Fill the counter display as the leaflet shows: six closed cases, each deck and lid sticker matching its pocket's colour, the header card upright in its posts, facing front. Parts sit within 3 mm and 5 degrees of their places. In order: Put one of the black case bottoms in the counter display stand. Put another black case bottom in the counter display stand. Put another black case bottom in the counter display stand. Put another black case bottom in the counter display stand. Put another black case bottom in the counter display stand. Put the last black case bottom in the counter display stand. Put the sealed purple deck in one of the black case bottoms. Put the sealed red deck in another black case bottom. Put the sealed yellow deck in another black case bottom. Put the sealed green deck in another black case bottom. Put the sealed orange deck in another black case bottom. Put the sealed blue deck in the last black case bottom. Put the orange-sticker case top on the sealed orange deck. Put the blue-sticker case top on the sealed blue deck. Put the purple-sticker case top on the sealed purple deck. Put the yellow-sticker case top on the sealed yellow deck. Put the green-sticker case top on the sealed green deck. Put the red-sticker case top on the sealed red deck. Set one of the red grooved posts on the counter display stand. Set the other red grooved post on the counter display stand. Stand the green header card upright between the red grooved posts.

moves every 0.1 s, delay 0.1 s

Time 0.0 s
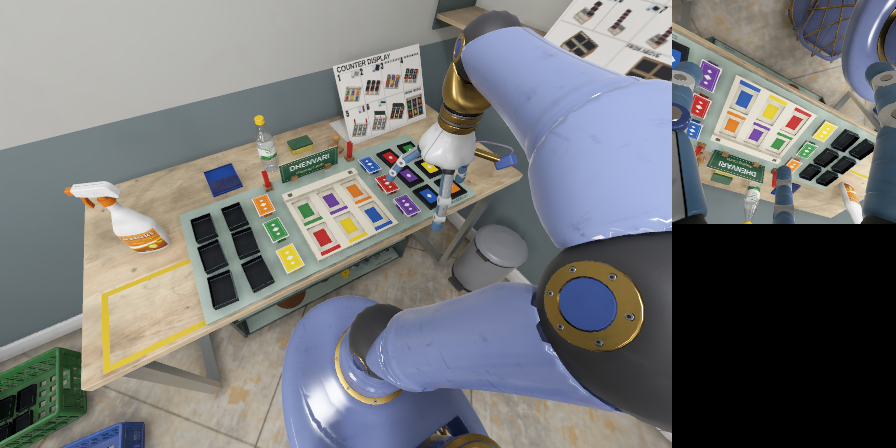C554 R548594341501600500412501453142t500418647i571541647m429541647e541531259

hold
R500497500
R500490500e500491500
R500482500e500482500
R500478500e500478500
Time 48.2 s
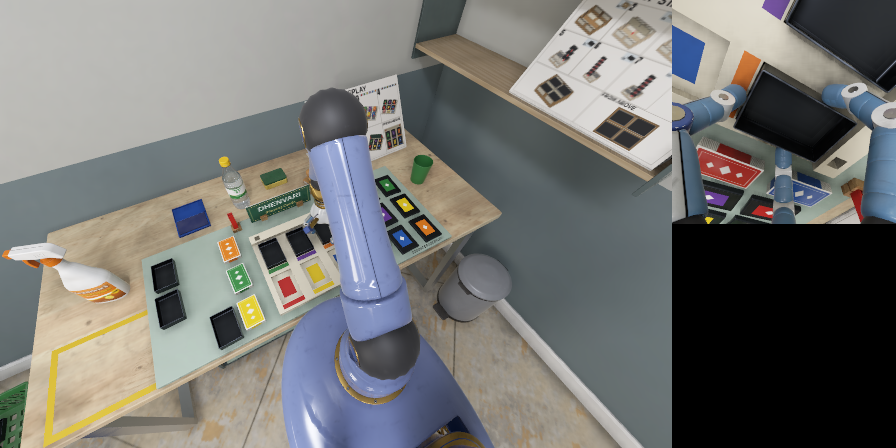C553 R494682380502600501452500588077t500453646i540523646m460523647e500553333

Ri506503501m495503500
Rt500497500i507504501m497502500
Ri508504501m499501500
Ri508505501
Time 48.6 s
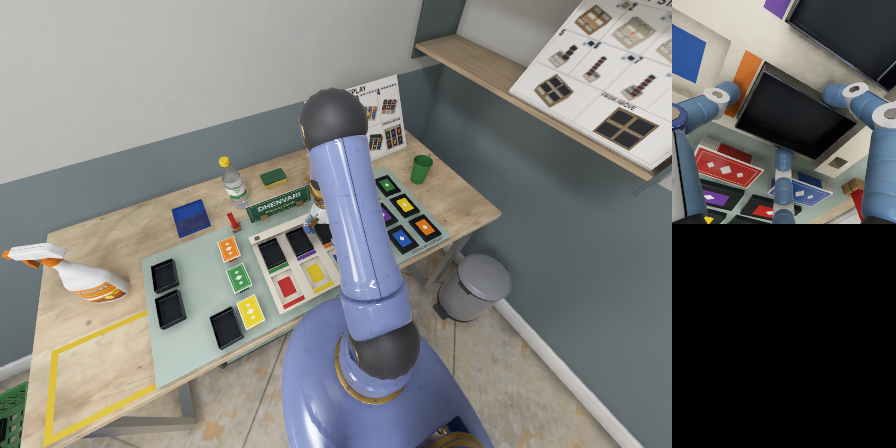C553 R494682379502600501452500588083t500449646i541523646m456525647e500553333

Ri508505501
Ri508505501
hold
Ri507504501
R500501500
R499493500
R497486499t500499500i505503500
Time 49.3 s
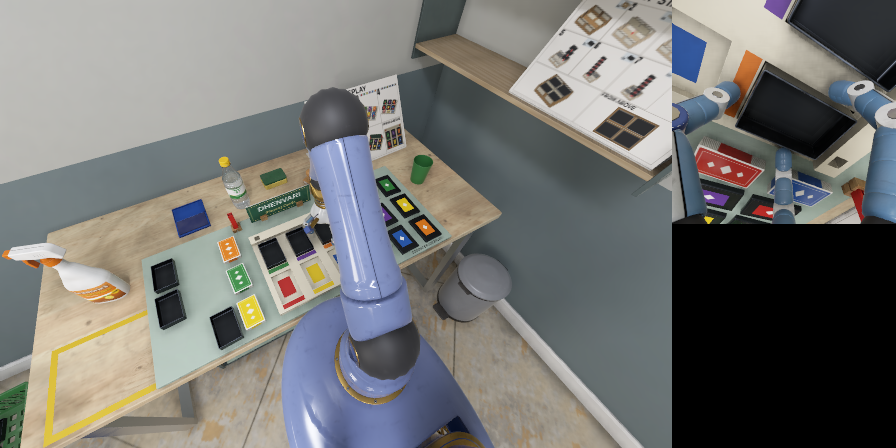C554 R494682379502600501452500588088t500449646i547527647m456525647e500552332

R492487495i498499500
R486492490i496498500
R475496484i495497500
R465499479
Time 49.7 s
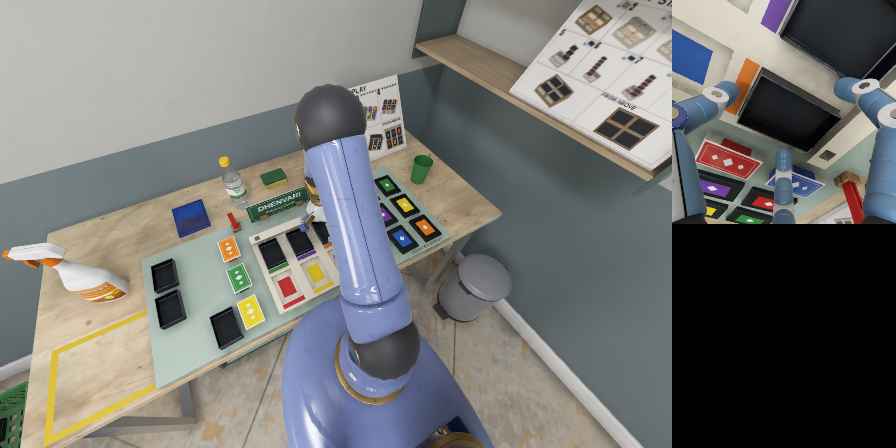C554 R487677375502600501452500588088t500449646i546527647m456525647e497549327

R460500476
R458500473
R457500473500499501500
R456500473
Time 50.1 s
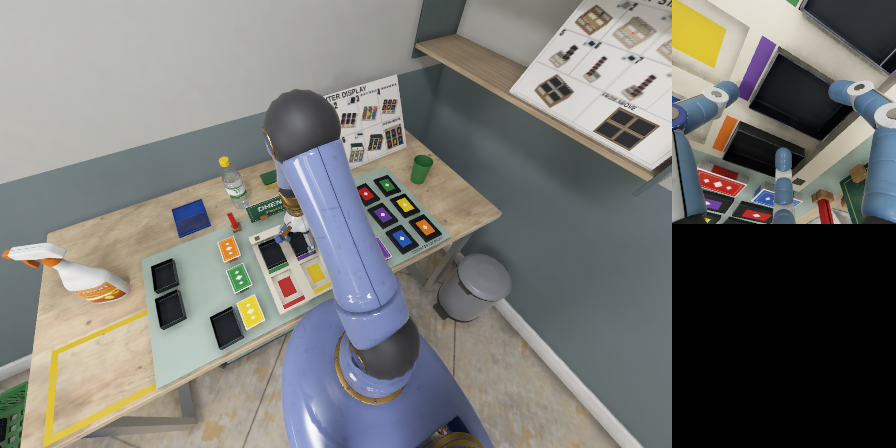C554 R471677365502600502452500587087t500449646i545526647m456525647e487548320

R457500474
R458500474499500500500
R457500473499499500500
R456500473
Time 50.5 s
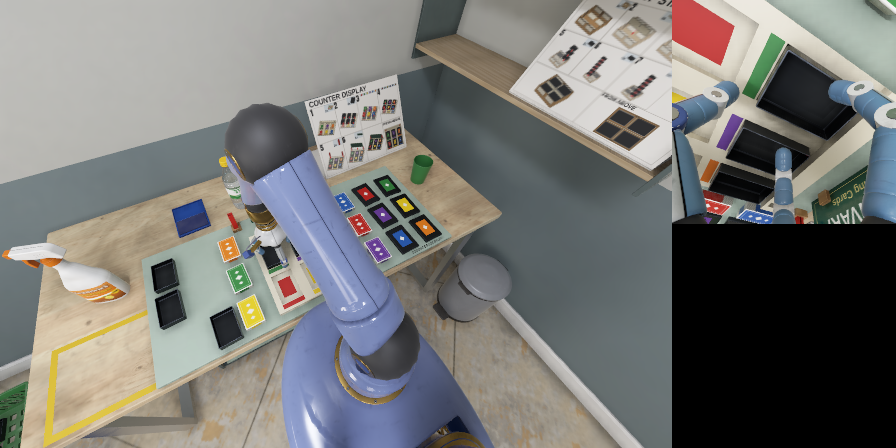C554 R449677352502600501451500587087t500449646i545526647m456525647e477549312

R456500473
R457500474
R457500473
R457500473500499501500
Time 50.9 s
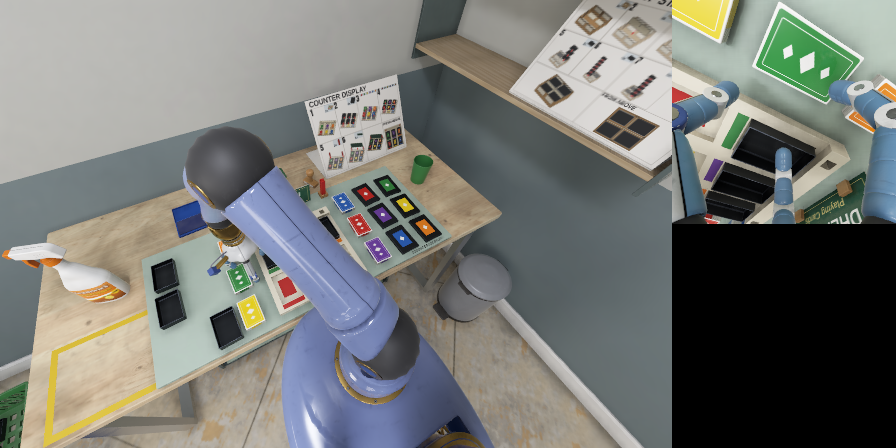C554 R431677341502600501450500587087t500449646i545526647m456525647e468552305

R458500474
R457500474
R456500474500499501500
R457501474
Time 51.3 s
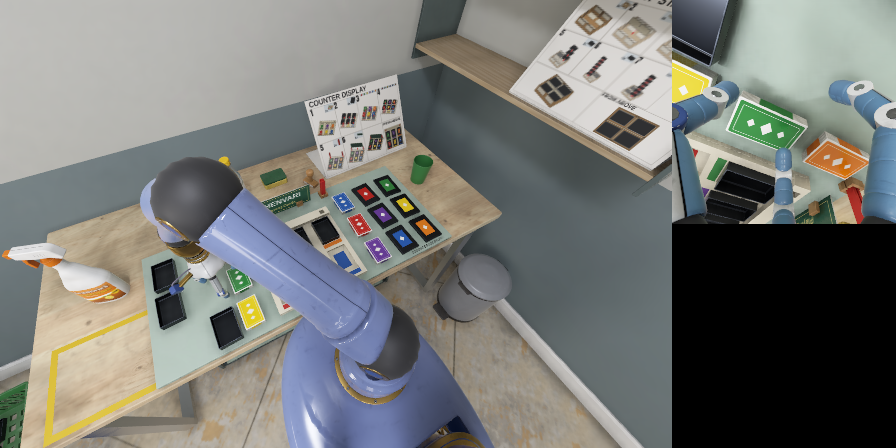C554 R412677330502600501450500586087t500449646i545526647m456525647e459558298

R457500474
R458500474
R462500477499499501500
R466500480e485519488
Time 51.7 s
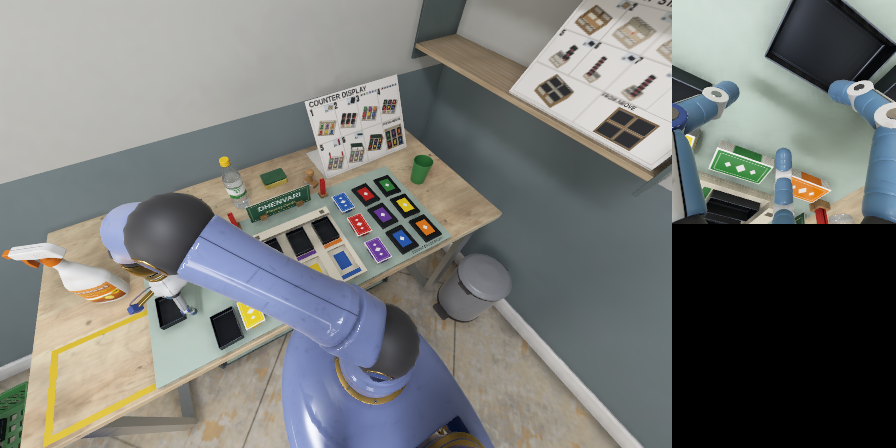C553 R393677318502600501449500586087t500449646i545526647m456525647e451566292

R476502486
R486504491
R494502497
hold
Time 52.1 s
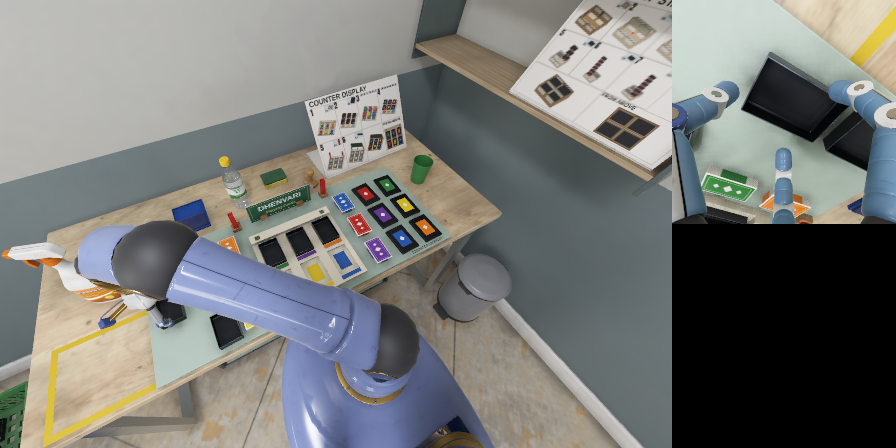C553 R384678312501600501449500586087t500449646i545526647m456525647e448571289

hold
hold
R500506499501500501500
R500513498501501502500
